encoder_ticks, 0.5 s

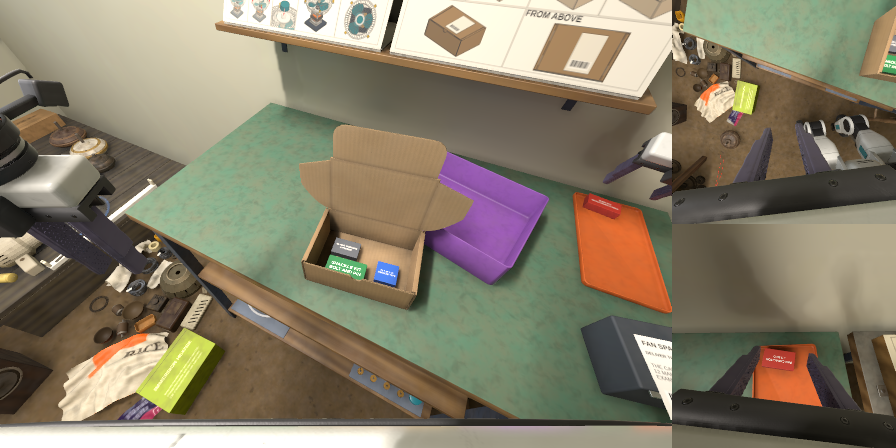R joints 88 66 -101 54 80 -50 31, 589 -684 99, 43 -32 -84, -60 -80 0, 79. L joints 81 73 -63 130 100 -106 57, 330 302 199, 0 0 -100, 0 -100 0, 39. Torso joints 356. Base. Head 0 52. Camera 146 0 519, 62 0 -78, 0 -100 0
3048,2799,897,2660,2963,1481,2405,79,2970,2882,1332,3523,3184,846,2701,39,356,0,0,2048,2047,2636

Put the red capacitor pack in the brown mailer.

3014,2762,902,2598,2979,1521,2393,79,2970,2882,1331,3522,3184,846,2701,40,356,0,0,2048,2047,2636
